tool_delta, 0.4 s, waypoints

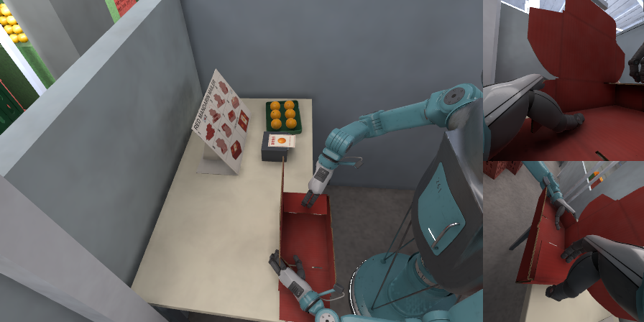R 172 854 585, -10 98 16, -62 6 -78, 67, tips 15 6 124, 21 88 125, 4 88 125. L 55 934 397, -10 45 89, 82 54 -19, 49, tips 31 -19 123, 21 -84 126, 4 -82 125. Base. Camera 952, -7 74 67, 100 10 0

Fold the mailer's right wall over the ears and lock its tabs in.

R477515518461495454501t500500500i500501500m500500500 L493509507499498501506t484508501i501503500m500500500 B501500500
